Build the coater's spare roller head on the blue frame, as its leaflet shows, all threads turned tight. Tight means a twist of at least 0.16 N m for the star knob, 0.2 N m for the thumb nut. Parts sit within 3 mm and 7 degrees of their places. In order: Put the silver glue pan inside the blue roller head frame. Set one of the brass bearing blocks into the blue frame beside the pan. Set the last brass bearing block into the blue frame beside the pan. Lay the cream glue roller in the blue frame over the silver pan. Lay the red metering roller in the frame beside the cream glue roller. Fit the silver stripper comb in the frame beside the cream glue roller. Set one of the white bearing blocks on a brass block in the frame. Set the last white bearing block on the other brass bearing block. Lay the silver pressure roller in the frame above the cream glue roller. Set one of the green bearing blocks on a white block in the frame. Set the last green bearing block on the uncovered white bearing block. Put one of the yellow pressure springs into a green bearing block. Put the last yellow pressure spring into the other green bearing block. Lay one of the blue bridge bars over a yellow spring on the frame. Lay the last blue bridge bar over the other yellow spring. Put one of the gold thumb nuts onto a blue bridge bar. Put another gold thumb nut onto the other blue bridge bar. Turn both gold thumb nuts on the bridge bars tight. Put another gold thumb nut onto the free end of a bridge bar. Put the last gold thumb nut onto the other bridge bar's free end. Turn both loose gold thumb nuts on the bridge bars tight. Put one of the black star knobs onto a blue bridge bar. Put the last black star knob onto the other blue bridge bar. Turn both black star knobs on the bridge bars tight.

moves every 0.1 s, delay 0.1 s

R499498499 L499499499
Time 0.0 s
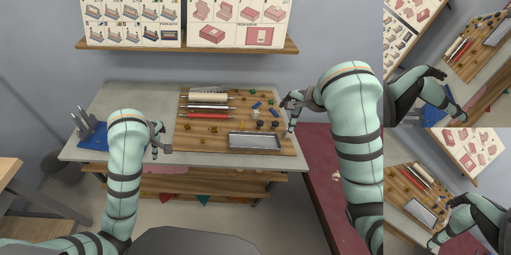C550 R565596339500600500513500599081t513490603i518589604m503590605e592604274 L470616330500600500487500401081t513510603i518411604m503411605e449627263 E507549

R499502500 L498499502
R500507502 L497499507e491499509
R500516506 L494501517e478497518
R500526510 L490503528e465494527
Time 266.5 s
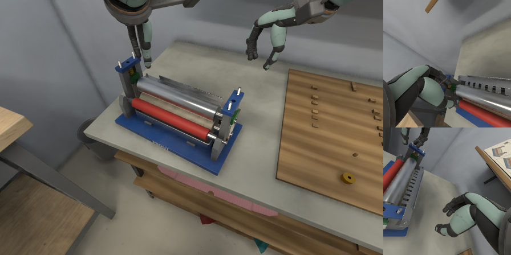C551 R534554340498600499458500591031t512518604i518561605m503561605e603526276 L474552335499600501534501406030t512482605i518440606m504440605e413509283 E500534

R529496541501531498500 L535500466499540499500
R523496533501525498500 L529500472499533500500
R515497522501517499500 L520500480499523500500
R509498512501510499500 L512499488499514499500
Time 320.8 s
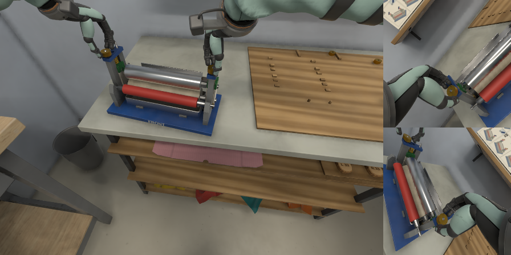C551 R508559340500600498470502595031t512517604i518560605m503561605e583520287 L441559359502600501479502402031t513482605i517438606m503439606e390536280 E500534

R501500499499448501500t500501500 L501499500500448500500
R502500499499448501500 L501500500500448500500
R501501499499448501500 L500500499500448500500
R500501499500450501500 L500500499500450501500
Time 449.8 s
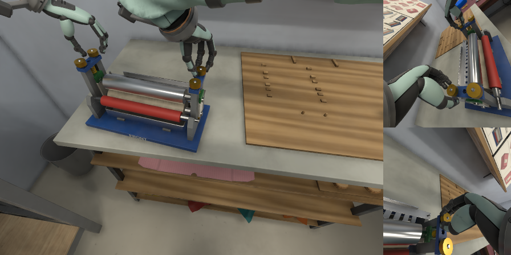C551 R500560338505600498570497571013t507528603i521546603m503560607e548506285 L434560358501600500409501459031t512483605i518439605m503440605e397541283 E500534

Rt500499500i500503500m500502500
Rt500498499i500503500m500502499
Rt502492500i500510501m500505499
Rt503492501i498514502m500504499
Rt504493502i495516502m501501500
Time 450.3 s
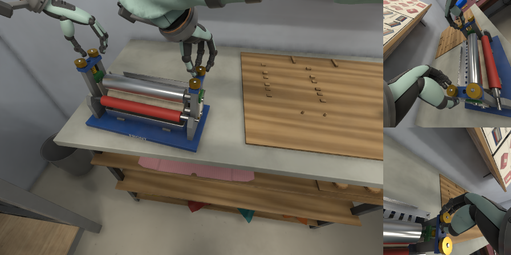C551 R500560338505600498570497571019t507525603i522549603m503563606e548506285 L434560358501600500409501459031t512483605i518439605m503440605e397541284 E500534

R503499498500501500500t503496501i494511501m501497500
Rt503498501i497503501m500495500
Ri499498500
hold
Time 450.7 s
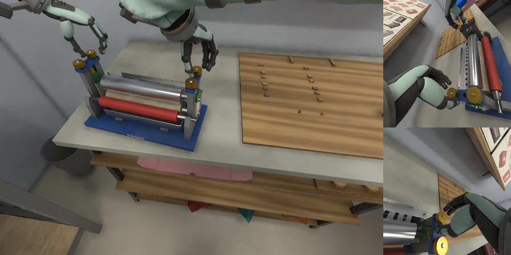C551 R500560338506600498571497570033t511518604i517565605m504563606e546506286 L433560358501600500409501459032t512483605i518439605m503440605e395541285 E500534

Rm500499500
hold
hold
R501497498500490500500
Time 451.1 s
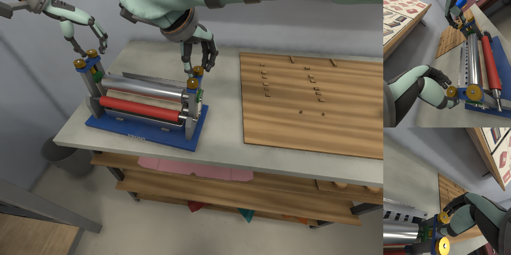C551 R500560338506600498571497570031t512517605i517561605m503561606e546506286 L433560358501600500409501459031t512483605i518439605m503440605e395541284 E500534

R501497498500479500500
R501497498500465500500
R501496498500454500500
R502497498500449501500
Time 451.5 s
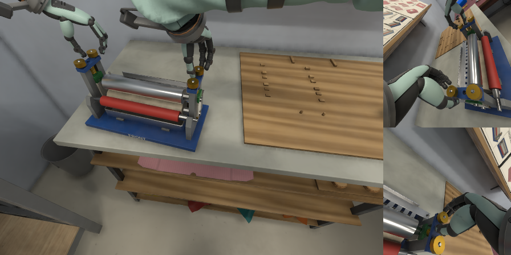C551 R500560338506600500546497589031t513517605i517561605m503561606e556509288 L433560358501600500409501459031t512483605i518439605m503440605e396541285 E500534

R502498498500448501500
R501499498500448500500
R501500498500449500500
R501501499500458501500
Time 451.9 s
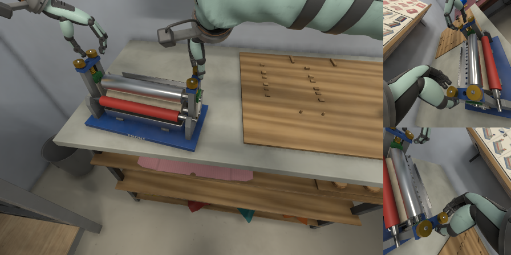C551 R500559338505600504470497595031t513517605i517561605m503561606e576523291 L433560358501600500409501459031t512483605i518439605m503440605e395541284 E500534

R501501499500469501500
R501500498500483501500
hold
hold
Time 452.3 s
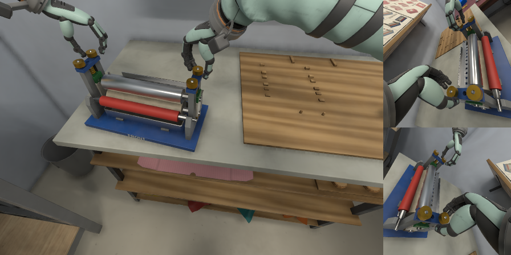C551 R500560338502600506429497570031t513517605i517561605m503561606e583533291 L433560358501600500409501459031t512483605i518439605m503440605e395541284 E500534

hold
Rt500503500i500498500m500497500
Rt500505500i500492500m500494500
Rt500505500i500495500
Rt500505500i500498500m500499500
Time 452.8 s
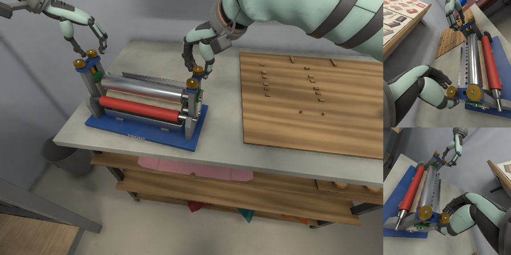C551 R500560338501600506429497570025t513520605i517558606m503558606e583533291 L433560358501600500409501459031t512483605i518439605m503440605e395541284 E500534

Rt500505500i500501500
Rt500504500
Rt501507498i500493499m501495499
Rt502517494i500485496m501490497
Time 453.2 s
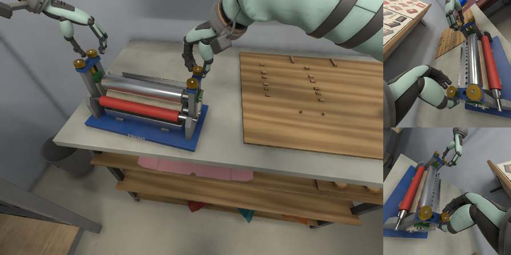C551 R500560338501600506429497570020t513526605i517559606m503558606e583533291 L433560358501600500409501459031t512483605i518439605m503440605e395541284 E500534

Rt502520491i500482494m501489496
Rt502523490i499482494m500489496
R501498498500504500500
R501498499500522499500e490491502
R501498500499542499500t504526488i499482493m501488495
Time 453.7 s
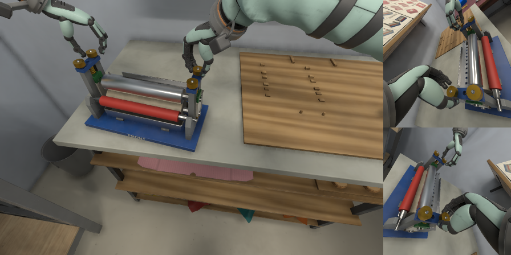C551 R500560337501600506430497572016t512527604i518555605m503556606e583533291 L433560358501600500409501459031t512483605i518439605m503440605e395541284 E500534

R501498500500551500500t507529485i499479491m501487494
R501498500501552500500t509531484i498478491m501486494
R503498501501553500500i497482492m501484493
R506498501501552499500
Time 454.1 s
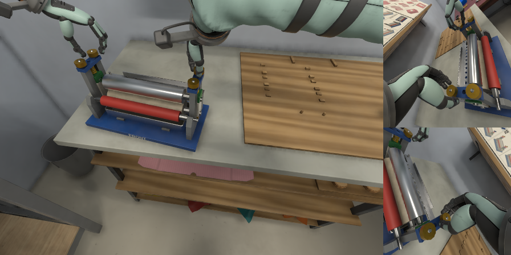C551 R499560338505600502492498600014t510529603i519552604m504558606e572520291 L433560358501600500409501459031t512483605i518439605m503440605e396541285 E500534

R509498500500543499500t507528485i500483492m500484494
R510496498500532500500t501521488i500485493m499483494
R510495494501519500500t498512493i500488495
Rt498511494i501490496m498486496
